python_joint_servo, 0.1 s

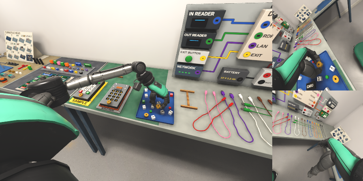R joints 118 106 -67 134 -89 103 -137, 289 -398 362, -1 1 -100, 94 -34 -1, 96, tips 15 -12 123, 21 106 124, 4 106 125, -13 107 122, -28 104 102. L joints 56 57 -58 100 94 -64 -38, 475 172 82, -1 0 -100, -33 94 0, 16, tips 15 -31 124, 24 -64 125, 6 -62 124, -10 -40 59, -21 -40 53. Torso joints 321. Base. Camera 96 46 506, 64 43 -64, 54 -84 -3
right.servo_j([2.060, 1.854, -1.174, 2.334, -1.552, 1.798, -2.389])
right.gripper.move(0.096)
right.move_thumb(0.015, -0.012, 0.123)
right.move_index(0.021, 0.106, 0.124)
right.move_middle(0.004, 0.106, 0.125)
right.move_ring(-0.013, 0.107, 0.122)
right.move_little(-0.028, 0.104, 0.102)
left.servo_j([0.982, 0.996, -1.007, 1.752, 1.637, -1.109, -0.663])
left.gripper.move(0.016)
left.move_thumb(0.015, -0.031, 0.124)
left.move_index(0.024, -0.064, 0.125)
left.move_middle(0.006, -0.062, 0.124)
left.move_ring(-0.010, -0.040, 0.059)
left.move_little(-0.021, -0.040, 0.053)
torso.move(0.321)
base.move(0.000, 0.000, 0.000)

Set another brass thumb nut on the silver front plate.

right.servo_j([2.059, 1.856, -1.177, 2.335, -1.554, 1.794, -2.390])
left.servo_j([0.957, 1.103, -1.015, 1.843, 1.470, -0.972, -0.291])
left.gripper.move(0.001)
left.move_thumb(0.017, -0.041, 0.121)
left.move_index(0.023, -0.057, 0.123)
left.move_middle(0.006, -0.058, 0.123)
left.move_ring(-0.010, -0.041, 0.057)
left.move_little(-0.021, -0.040, 0.052)
